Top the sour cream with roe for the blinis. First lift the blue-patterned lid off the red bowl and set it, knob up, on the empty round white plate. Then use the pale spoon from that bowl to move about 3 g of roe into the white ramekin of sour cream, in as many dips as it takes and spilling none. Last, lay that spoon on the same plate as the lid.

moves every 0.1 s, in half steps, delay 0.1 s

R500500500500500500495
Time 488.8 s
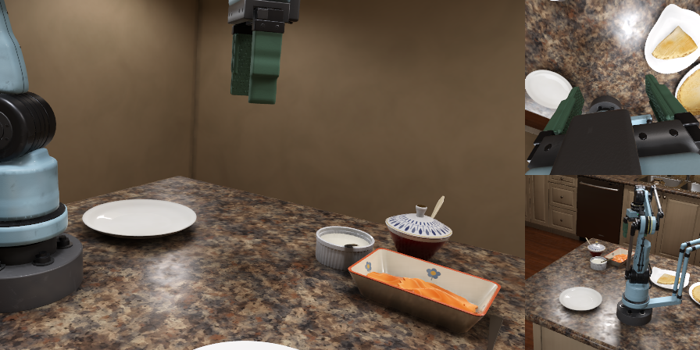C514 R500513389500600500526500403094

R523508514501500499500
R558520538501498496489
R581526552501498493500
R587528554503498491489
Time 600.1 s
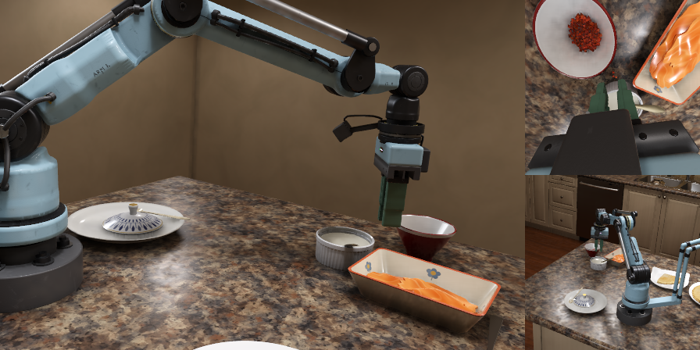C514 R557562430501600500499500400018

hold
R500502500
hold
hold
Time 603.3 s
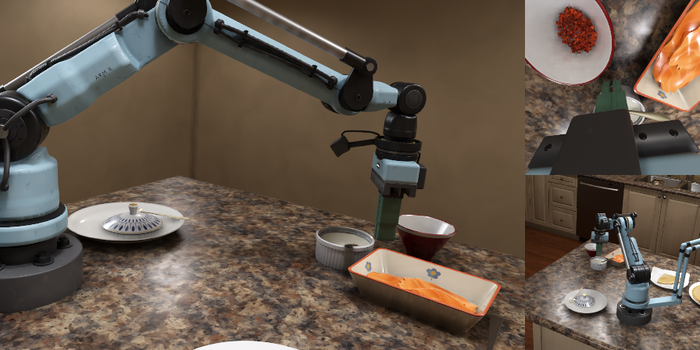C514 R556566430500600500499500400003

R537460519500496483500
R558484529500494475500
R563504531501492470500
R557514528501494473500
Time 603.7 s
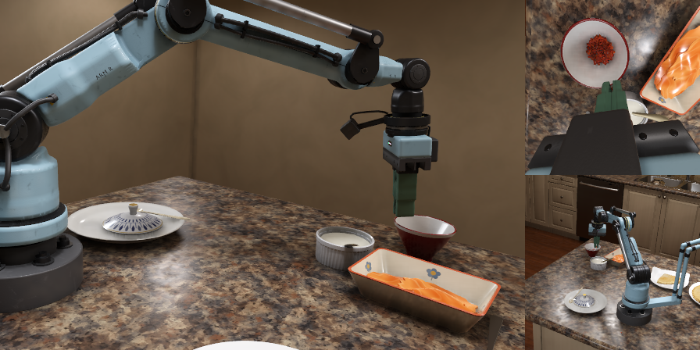C514 R566558434514599500502500400003

R536532518500496483500
R513542507500498494512
R501530501
R500512500
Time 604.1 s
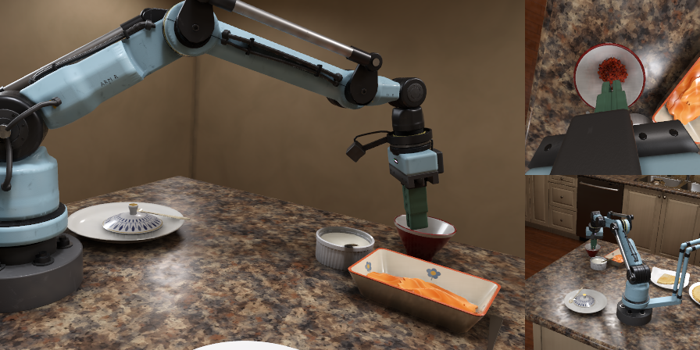C514 R572565437524597501505500400003

hold
hold
hold
hold
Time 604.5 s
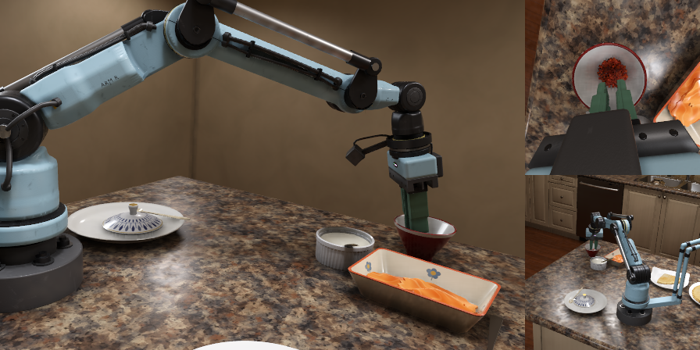C514 R572566437524597501505500400015

hold
hold
R497470500
R494442500500502500507
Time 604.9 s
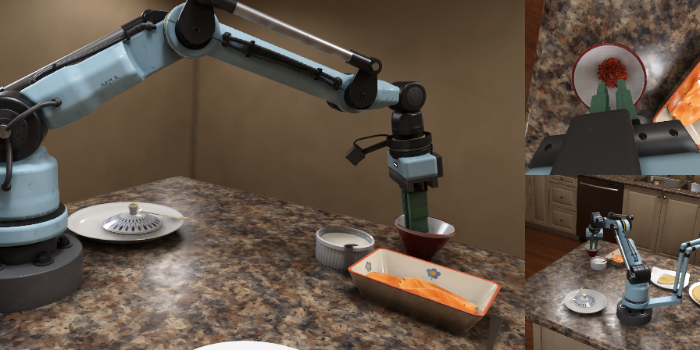C514 R572565437524597501505500400015

R492448500501514501500
R490470499503528506515
R489482497504534507500
R487486499504536507514
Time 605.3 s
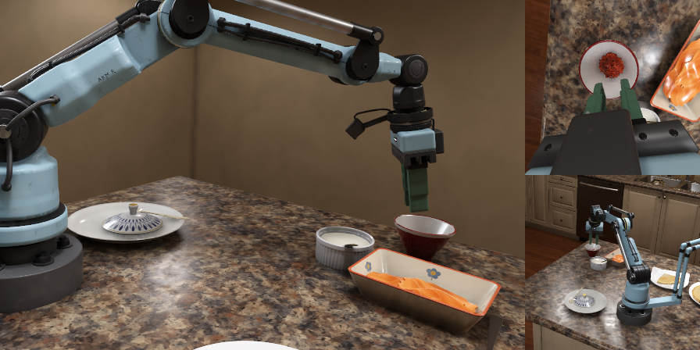C514 R570555437521598500491502400030

R486486500504536507500
R484486499504536507508
R484486499503536508500
R484486499503536508508
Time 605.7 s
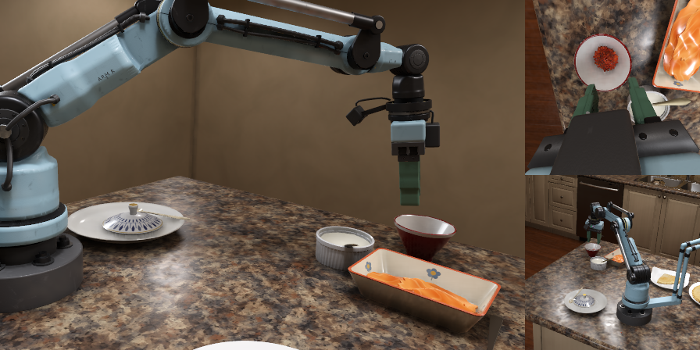C514 R567552437515599498464503407047

R484486499504536507500
R484486499504536507508
R484486499504538507500
R484488499504538507509
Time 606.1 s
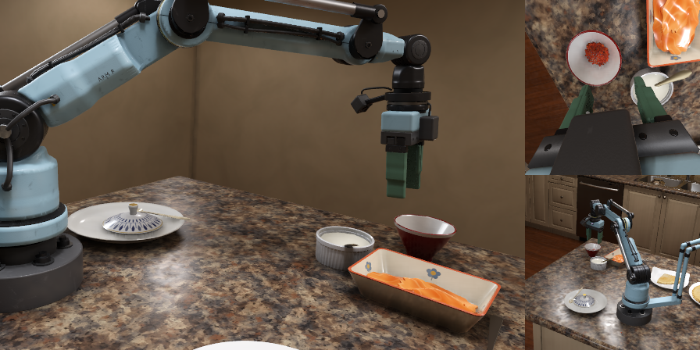C514 R563549437509600497440503420063

R483488500504536507500
R483486500504536507508
R484486499504536510500
R486486500503534508500
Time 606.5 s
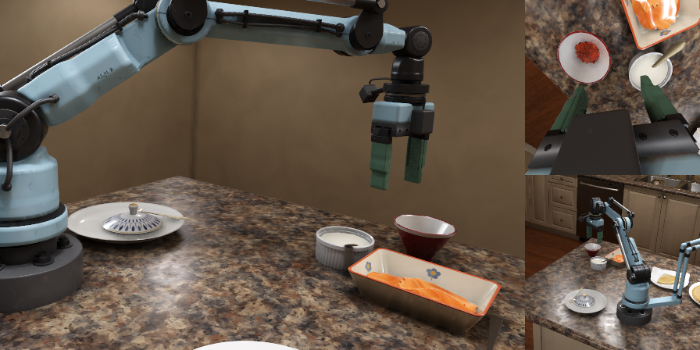C514 R560546437503600499420502440080

R492492500501520504500
R497498500501506501500
hold
hold
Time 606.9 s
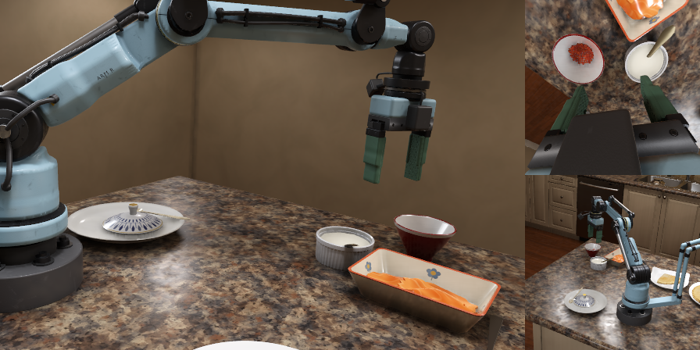C514 R558545437500600500413500451080

hold
hold
hold
hold
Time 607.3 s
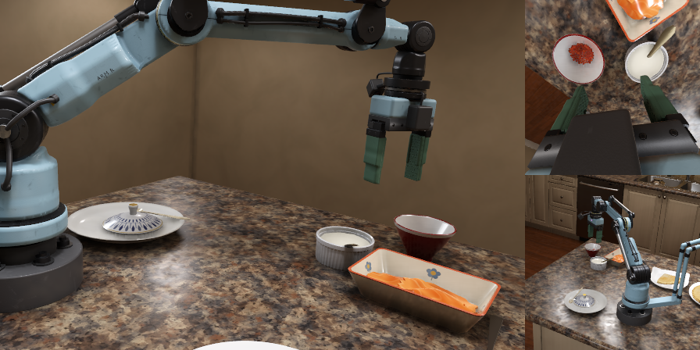C514 R558545437500600500413500450080

hold
hold
hold
hold
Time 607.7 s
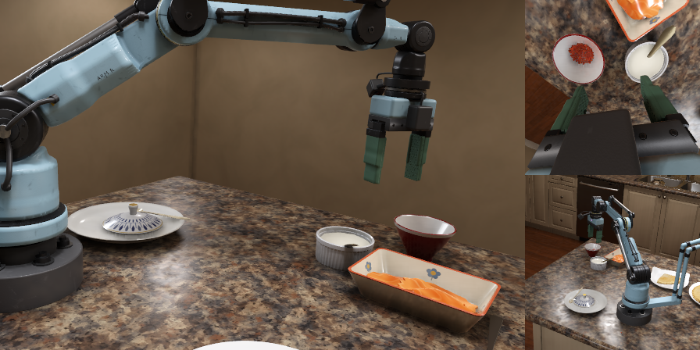C514 R558545437500600500413500450080

hold
hold
hold
hold
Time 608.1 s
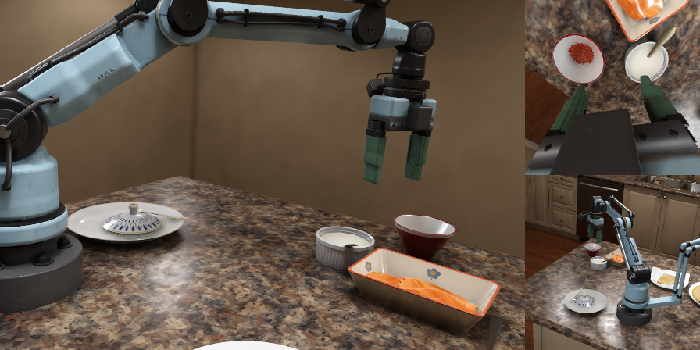C514 R558545437500600500413500450080

hold
hold
hold
hold
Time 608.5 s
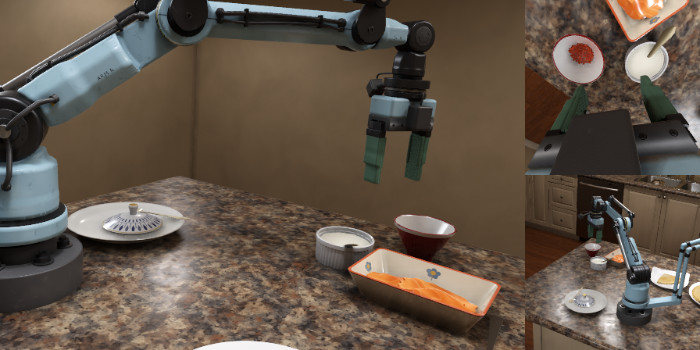C514 R558545437500600500413500450080

done
